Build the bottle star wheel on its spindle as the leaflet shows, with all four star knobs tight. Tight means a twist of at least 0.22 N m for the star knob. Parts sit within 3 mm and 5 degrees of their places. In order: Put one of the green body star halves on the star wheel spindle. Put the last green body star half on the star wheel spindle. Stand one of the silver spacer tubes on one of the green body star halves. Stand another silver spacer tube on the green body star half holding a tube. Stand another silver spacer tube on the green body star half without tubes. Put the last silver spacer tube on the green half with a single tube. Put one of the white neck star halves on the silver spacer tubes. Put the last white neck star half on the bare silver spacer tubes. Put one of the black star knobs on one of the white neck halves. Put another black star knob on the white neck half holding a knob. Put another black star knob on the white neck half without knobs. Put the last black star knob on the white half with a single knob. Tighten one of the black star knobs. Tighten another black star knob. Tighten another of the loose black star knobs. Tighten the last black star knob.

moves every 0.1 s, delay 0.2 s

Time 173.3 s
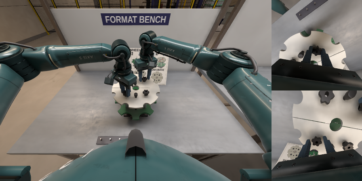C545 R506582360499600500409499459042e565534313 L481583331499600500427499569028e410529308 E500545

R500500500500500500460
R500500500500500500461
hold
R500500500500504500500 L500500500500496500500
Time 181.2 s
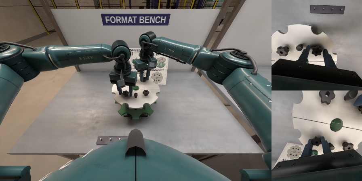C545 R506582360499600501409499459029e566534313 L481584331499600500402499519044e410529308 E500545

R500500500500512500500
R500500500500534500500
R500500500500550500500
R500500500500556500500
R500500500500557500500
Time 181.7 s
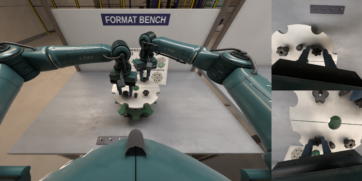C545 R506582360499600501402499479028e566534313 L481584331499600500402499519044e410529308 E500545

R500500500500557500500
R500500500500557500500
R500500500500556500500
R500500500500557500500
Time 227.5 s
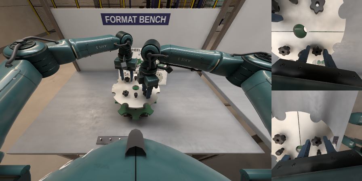C545 R507582331499600500530500405044e579534310 L481583360499600500402499521044e424527312 E500545

R524468496500486500500 L475468496499485500500
R542475495500475500500 L458475494499475500500
R555483493499466500500 L444483493500467500500
R560488491499463500500 L439488492500464500500
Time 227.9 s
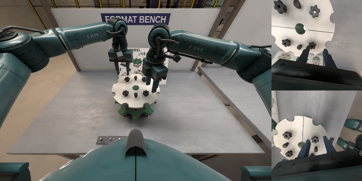C545 R514569330499600501544501410044e583529308 L474570359500600499400500507044e420522310 E500545

R558488491499465500500e546492465 L441488492500465500500
R547491493500472500500e535490469 L454491494499472500500
R534493496500479500500e524495477 L466493496499479500500
R518497498499489500500 L483497498499489500500
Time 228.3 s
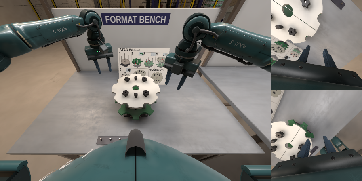C545 R538564327499600500582501442044e602528296 L450565355500600500409500458044e401519302 E500545

hold
L500500500
hold
hold
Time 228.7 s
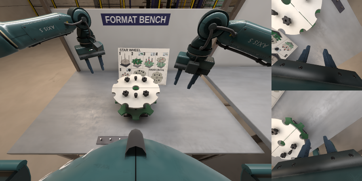C545 R544563326498600500589501454044e608527290 L443564354500600499416500446044e395519298 E500545

L500500500
hold
hold
hold
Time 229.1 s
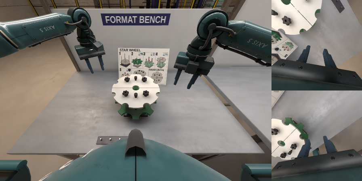C545 R544563326499600500589501454044e608527290 L443564354500600499416500446044e395519298 E500545

hold
hold
hold
hold
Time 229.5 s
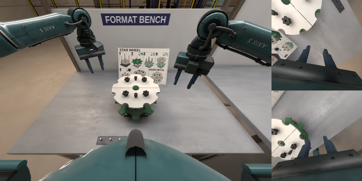C545 R544563326499600500589501454044e608527290 L443564354500600499416500446044e395519298 E500545

done
